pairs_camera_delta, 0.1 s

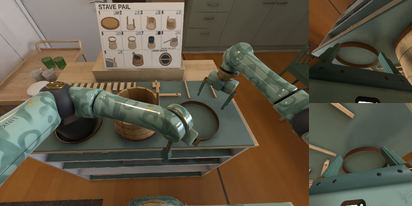R 263 -15 598, -16 74 65, 73 54 -43, 110. L 109 113 500, 30 31 90, -73 -53 43, 110. Base. Camera 525, 0 -62 -78

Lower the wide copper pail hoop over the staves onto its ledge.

R: position x=-1 y=+3 z=+3 grip=+1 | L: position x=+1 y=+2 z=+4 grip=+1 | base forward=+0 left=+0 turn_left=+0.0
